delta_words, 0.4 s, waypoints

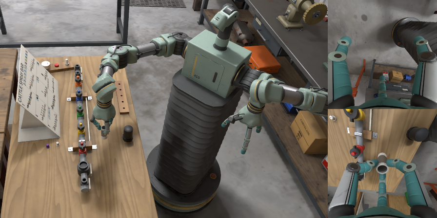R -124 1089 944, 0 100 0, 99 0 -12, 22, tips 0 -19 146, 16 9 147, -17 10 146. L 436 939 840, -1 100 0, -81 -1 59, 142, tips 0 82 147, 71 -41 147, -71 -41 147. Base. Camera 2154, 9 70 71, 99 -13 0

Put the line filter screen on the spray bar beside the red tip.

R left 9 down 6 near 4 tipaway 0 close 15t500508496i489493494m511494495 L left 10 down 1 near 4 tipright 1 B573451554
